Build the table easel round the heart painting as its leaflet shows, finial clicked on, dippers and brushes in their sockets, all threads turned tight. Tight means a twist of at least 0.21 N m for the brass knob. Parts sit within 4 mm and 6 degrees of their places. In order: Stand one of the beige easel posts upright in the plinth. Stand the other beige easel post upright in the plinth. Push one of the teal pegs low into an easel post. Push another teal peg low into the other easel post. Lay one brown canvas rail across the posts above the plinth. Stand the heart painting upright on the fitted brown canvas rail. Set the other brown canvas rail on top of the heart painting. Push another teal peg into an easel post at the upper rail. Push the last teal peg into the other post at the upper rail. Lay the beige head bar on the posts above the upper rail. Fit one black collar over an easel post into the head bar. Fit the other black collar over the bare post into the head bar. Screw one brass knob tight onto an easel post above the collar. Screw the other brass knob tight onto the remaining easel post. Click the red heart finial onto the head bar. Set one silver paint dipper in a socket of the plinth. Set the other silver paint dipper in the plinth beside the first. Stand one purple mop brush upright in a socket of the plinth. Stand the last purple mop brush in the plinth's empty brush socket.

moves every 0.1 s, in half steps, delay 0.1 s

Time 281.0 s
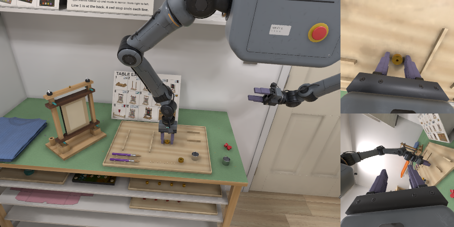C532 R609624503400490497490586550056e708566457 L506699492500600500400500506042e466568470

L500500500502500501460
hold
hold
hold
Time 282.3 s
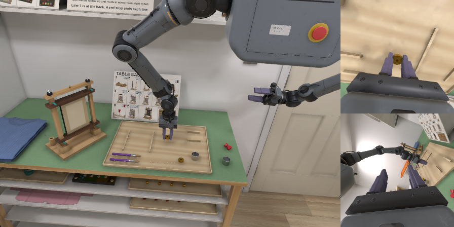C532 R609624503401490497490586550056e708566457 L506689492500600501400500505026e462563469

L493396502499488502500
L489392501499486502500
L486392501500486500500
L480394502498486499500
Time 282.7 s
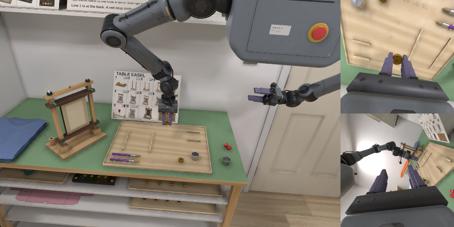C532 R609624503400490497490586550056e708566457 L504665493499600501400499496026e453549467

L477394502498484499500
L471394504500484500500
L465398502499484502500
L458400504497482500500
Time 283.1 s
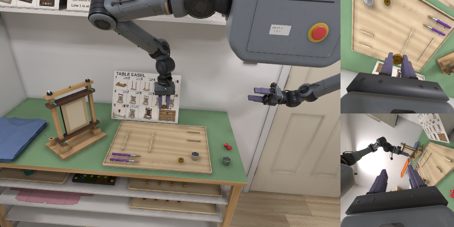C532 R609624503401490497490586550056e708566457 L499641493500600501401500484026e445533462

L452402507498482499500
L445404506500484500500
L440410507500484500500
L433416509500482500500
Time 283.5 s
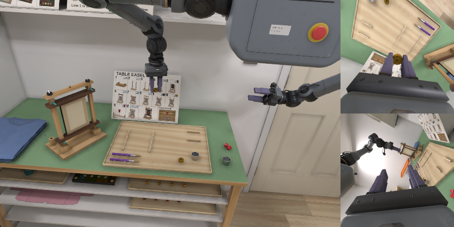C532 R609624503401490497490586550056e708566457 L488620494500600501404500472026e441515453

L425420508500482500500e501438436
L419428510500482500500e504448439
L413434511500482500500
L407442511500482500500
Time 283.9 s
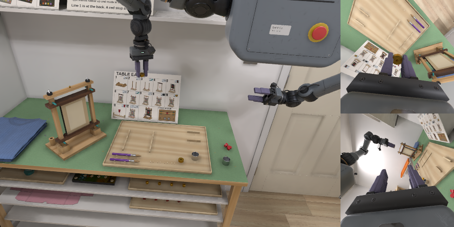C532 R609624503400490497490586550056e708566457 L470603497500600501409500459026e441500440

L404450512500482500500
L400460513500482500500
L396468512499480502500
L395476511499480502500
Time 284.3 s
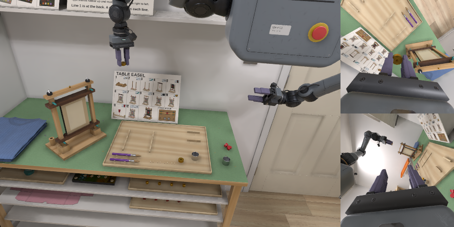C532 R609624503400490497490586550056e708566457 L449592499500600500416500446026e443493432

L393488513500480500500
L393502513500480500500
L393514513500480503500
L399532512500478503500
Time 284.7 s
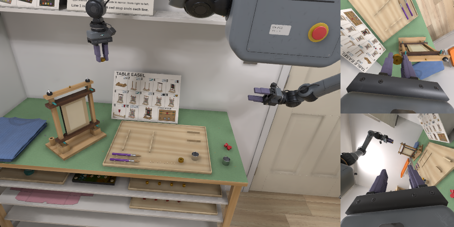C532 R609624503400490497490586550056e708566457 L425591502500600500425500433026e443494435

L410550511502476501500
L435564509502480501500
L462568505500484503500
L485558503500490503500
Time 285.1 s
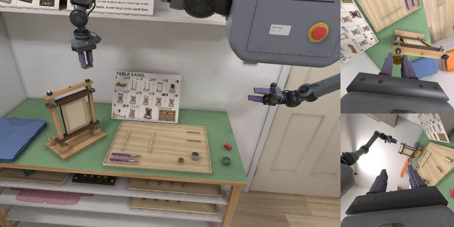C532 R609624503400490497490586550056e708566457 L407602504500600500437500422026e441502444

L496542502
L499522502
L500506500500500500500
hold
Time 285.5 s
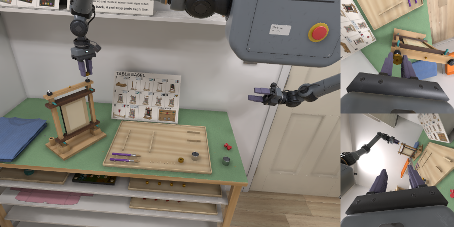C532 R609624503400490497490586550056e708566457 L406610504499600501439500420026e441506447

hold
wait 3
L499508502
L499516502498500499500
L500516500
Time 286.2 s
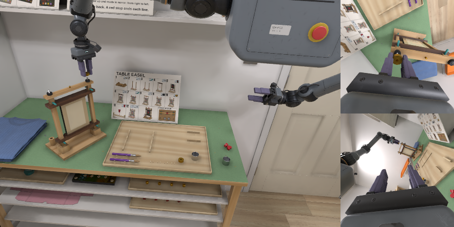C532 R609624503401490497490586550056e708566457 L406610505499600501440500420026e441507448

L500512500
L498506499
L500502500
L500500500
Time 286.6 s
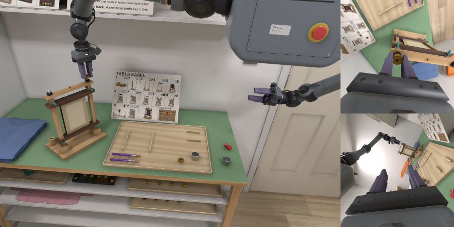C532 R609624503401490497490586550056e708566457 L406613505500600500440500420026e441509449

hold
hold
L500506500
L500512500500508500500
L500508500500546500500
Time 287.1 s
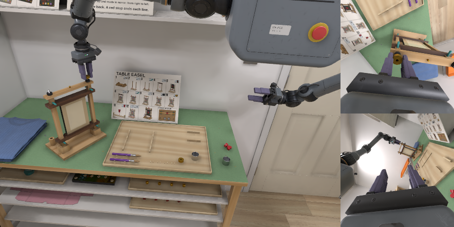C532 R609624503401490497490586550056e708566457 L406614504500600500439500421026e441509449

L500502500500586500500
L500504500500602500500
L500504500500606500500
L503504500500606500500
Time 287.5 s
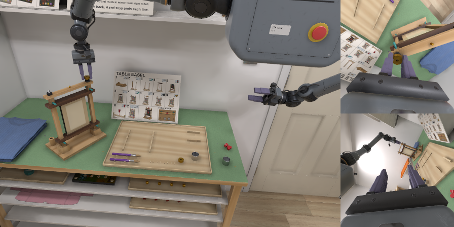C532 R609624503401490497490586550056e708566457 L406614505500600500404500473026e441509450

L503504500500606500500
L501504498500606500500
L500504500502606501500
L502504501502606501500
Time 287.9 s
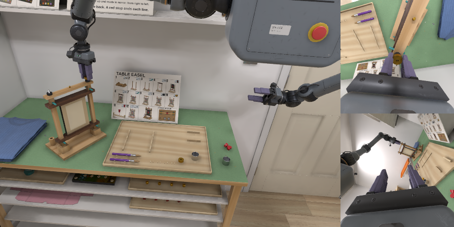C532 R609624503401490497490586550056e708566457 L406614504500600500415500552026e441508450

L502504501500608500500
L500504500500608500500e500502503
L501504498502606501500
L501504498502606501500
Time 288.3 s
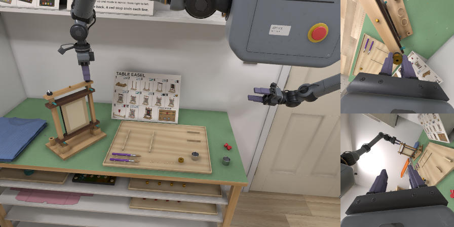C532 R609624503401490497490586550056e708566457 L406614505500600500481500598026e441507451

L500504500500606500500
L502504501500606500500
L501504498502606501500e500498500
L501504498502606501500
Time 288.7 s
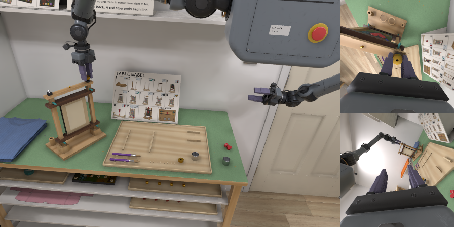C532 R609624503401490497490586550056e708566457 L406614504500600500558500581026e441506452

L502504501500606500500
L502504501500606500500
L501504498500608500500
L501504498500608500500
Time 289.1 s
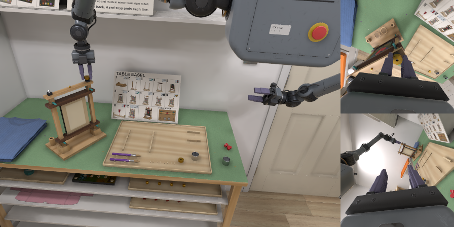C532 R609624503401490497490586550056e708566457 L406614505500600500599500513026e442505452

L500504500500606500500
L500504500500606500500
L501504498500606500500
L501504498502606501500
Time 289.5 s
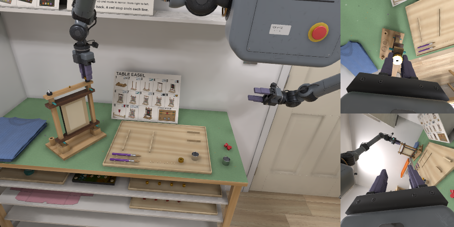C532 R609624503401490497490586550056e708566457 L406614505500600500577500436026e442503454

L501504498502598501511
L502504501499560502500
L502504501499520502500
L501504498500504500500
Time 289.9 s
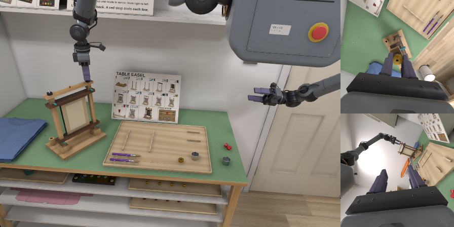C532 R609624503401490497490586550056e708566457 L406615505500600499529499404028e443500456

hold
hold
L499498502500492500500
L500498500500454500500
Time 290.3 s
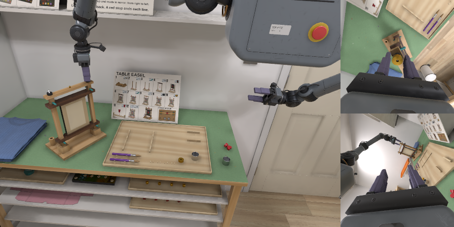C532 R609624503401490497490586550056e708566457 L406615504500600500529500404037e443500456

L500500500500414500500
L500500500500398500500
L500500500500396500500
L498500499500396500500
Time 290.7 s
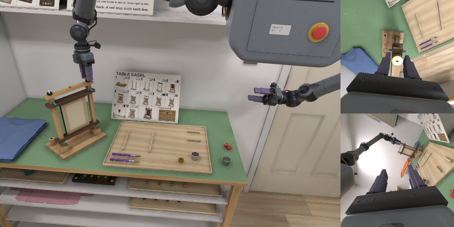C532 R609624503400490497490586550056e708566457 L406615505500600500581500441037e442502454

L500500500500396500500
L500500500500396500500
L500500500500396500500
L500500500500396500500
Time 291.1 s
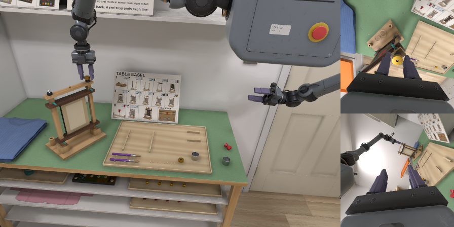C532 R609624503400490497490586550056e708566457 L406615504500600500598500517037e442504452

L500500500500396500500
L500500500500396500500
L500500500500396500500
L500502500498396499500
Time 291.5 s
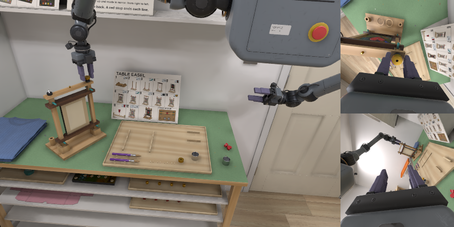C532 R609624503401490497490586550056e708566457 L406615505500600500556500583037e441505451

L500500500498396499500
L500500500500396500500
L500500500500396500500
L500500500500396500500
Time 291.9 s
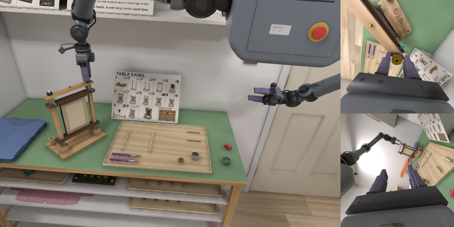C532 R609624503401490497490586550056e708566457 L406615504500600500479500598037e441507451

L500500500499396502500
L498500499500396500500
L500500500500396500500
L500500500500396500500
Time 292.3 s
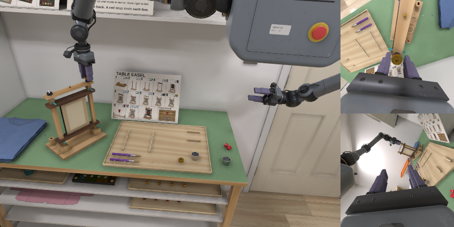C532 R609624503401490497490586550056e708566457 L406615504500600500415500552037e441508450

L502500501500396500500
L500500500500396500500
L500500500500396500500
L500500500500396500500
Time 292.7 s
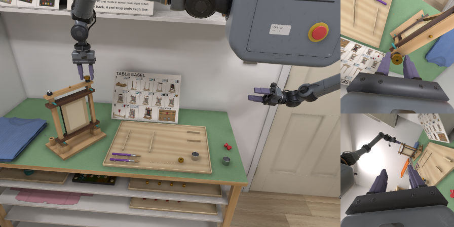C532 R609624503401490497490586550056e708566457 L406615505499600500403499474037e441508450

L500500500500404500500
L501500498501440498500
hold
L500500500500498500500
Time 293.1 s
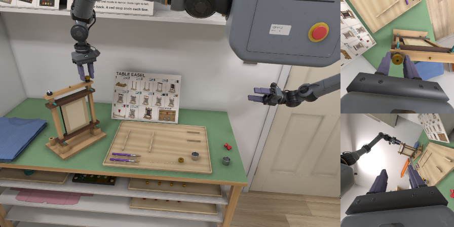C532 R609624503401490497490586550056e708566457 L406615504500600500432500426037e441509450

L499500502500500500464
hold
hold
hold
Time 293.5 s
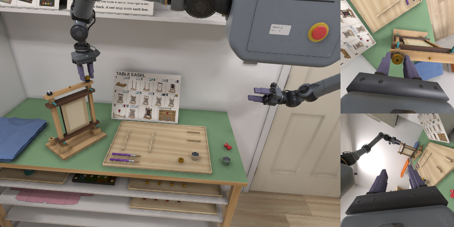C532 R609624503401490497490586550056e708566457 L406615505500600500433500426037e441509450

hold
hold
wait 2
L501500498500546500500
L501500498500590500500
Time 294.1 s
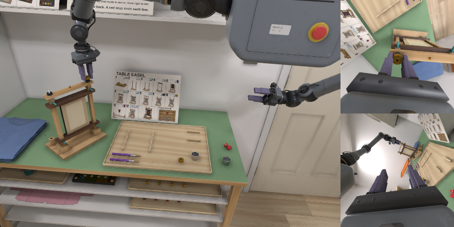C532 R609624503401490497490586550056e708566457 L406615505500600500432500426027e441509450

L500500500500602500500e498506499
L500500500499604502500
L500500500499606502500
L498500499500604500500
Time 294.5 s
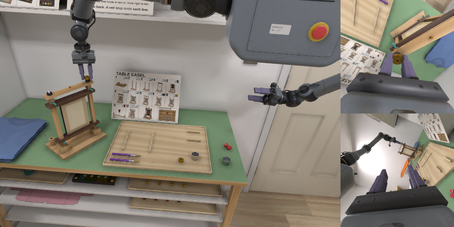C532 R609624503400490497490586550056e708566458 L406615505500600500400500492027e441509450

L500500500500604500500
L500500500500604500500
L500500500500604500500
L500500500500604500500
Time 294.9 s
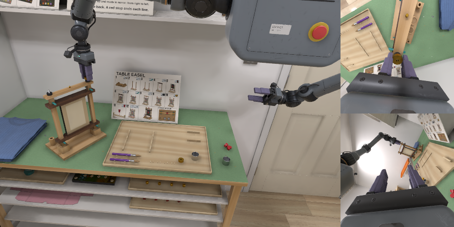C532 R609624503401490497490586550056e708566457 L406615504500600500425500566027e441508450

L500500500500604500500
L499500502500604500500
L500500500500606500500
L500500500500606500500
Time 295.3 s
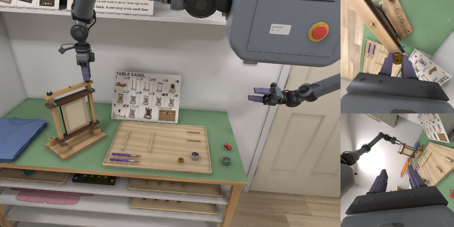C532 R609624503401490497490586550056e708566457 L406615504500600499495501600027e441508451

L500502500500604500500
L500502500500604500500
L500502500500604500500
L500502500500604500500
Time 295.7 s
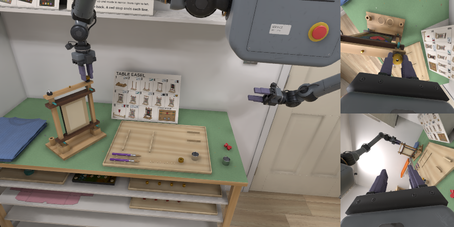C532 R609624503401490497490586550056e708566458 L406615504500600499569501572027e441507451

L500502500500604500500
L500502500500604500500
L500502500500604500500
L500502500500606500500
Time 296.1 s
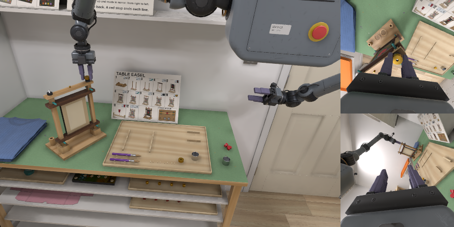C532 R609624503401490497490586550056e708566458 L406615504500600499600500500027e442505452

L500502500500604500500
L500502500500604500500
L502502501500604500500
L501502498500596500510
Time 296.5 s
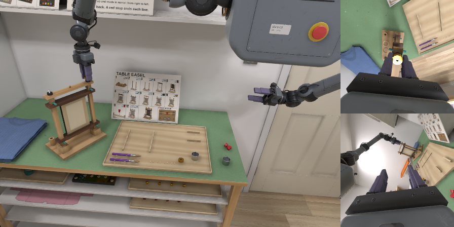C532 R609624503401490497490586550056e708566458 L406615505500600500569500428027e442503454

L501502498500560500500
hold
L500502500500502500500
hold
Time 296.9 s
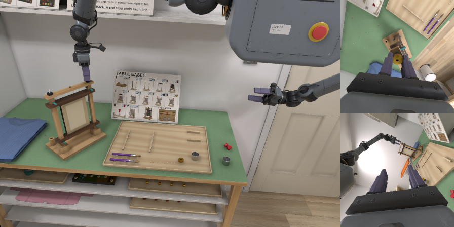C532 R609624503401490497490586550056e708566457 L406615504500600500529500404028e443500455

hold
L500498500500492500500
L500498500500456500500
L500500500500416500500
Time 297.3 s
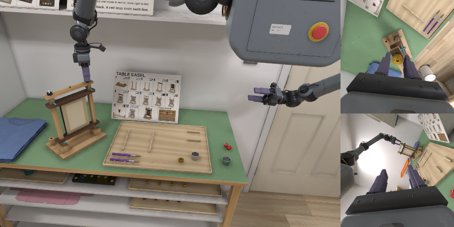C532 R609624503401490497490586550056e708566457 L406615504500600500531500405037e443501455

L500500500500398500500
L500500500500396500500
L500500500500396500500
L500500500500396500500
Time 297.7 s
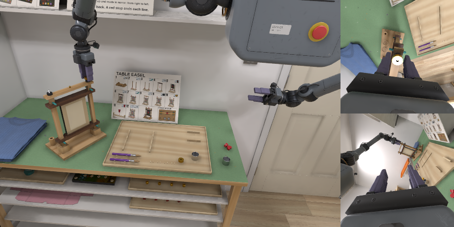C532 R609624503400490497490586550056e708566457 L406615505500600500586500449037e442503453

L500500500500396500500
L500500500500396500500
L500500500500396500500
L500500500500396500500
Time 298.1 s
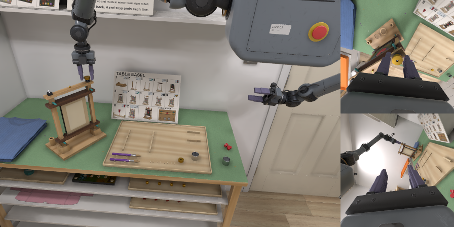C532 R609624503400490497490586550056e708566458 L406615504500600500596500527037e442505452

L500502500500396500500
L500500500500396500500
L500500500500396500500
L500500500500396500500
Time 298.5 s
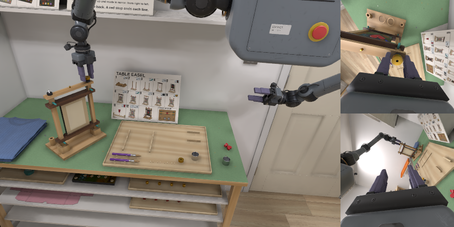C532 R609624503400490497490586550056e708566458 L406615505500600500547500588037e441506451

L500500500500396500500
L500500500500396500500
L500500500500396500500
L500500500500396500500
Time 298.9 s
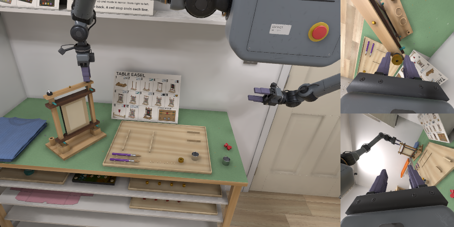C532 R609624503401490497490586550056e708566458 L406615505500600500469500595037e441507451

L500500500500396500500
L500500500500396500500
L500500500500396500500
L500500500498396499500
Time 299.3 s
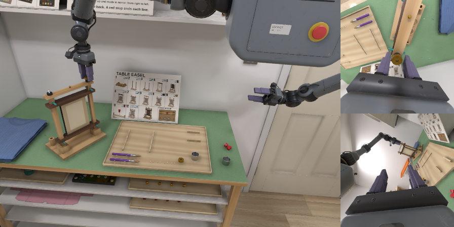C532 R609624503401490497490586550056e708566458 L406615505499600500410499544037e441508450

L500500500498396499500
L500500500500396500500
L500500500500396500500
L500500500500402500500
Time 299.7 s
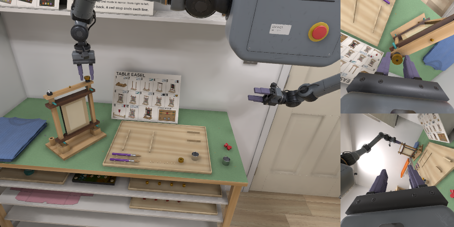C532 R609624503401490497490586550056e708566458 L406615505500600499406500465037e441509450

L500500500500440500500
hold
hold
L500500500500500500463
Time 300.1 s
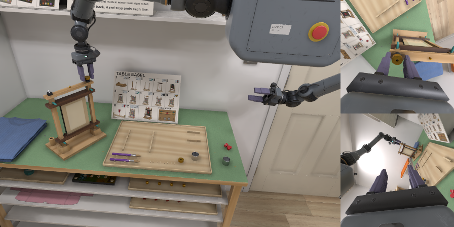C532 R609624503401490497490586550056e708566457 L406615504500600499432499426037e441509450

hold
hold
hold
hold
hold
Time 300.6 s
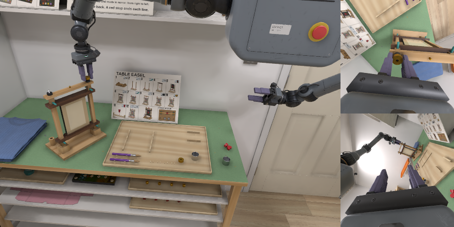C532 R609624503401490497490586550056e708566457 L406615504500600499432499426027e441509450

hold
hold
hold
L500500500500546500500
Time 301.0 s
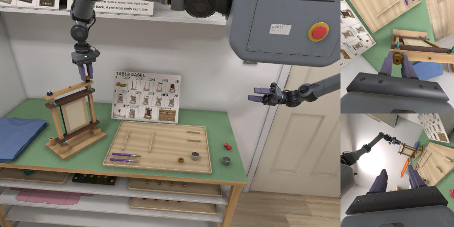C532 R609624503401490497490586550056e708566458 L406615504500600499432499426027e441509450

L500500500500590500500e498502496
L500500500500602500500
L500500500500604500500
L500500500500604500500
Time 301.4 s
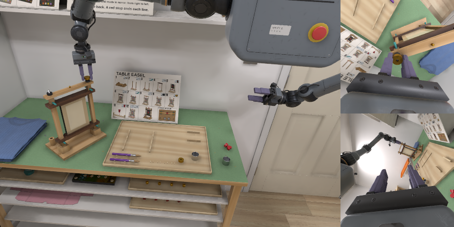C532 R609624502401490497490586550056e708566457 L406615504500600499404500472027e441510450

L500500500500604500500
L500500500500604500500
L500500500500604500500
L500500500500604500500
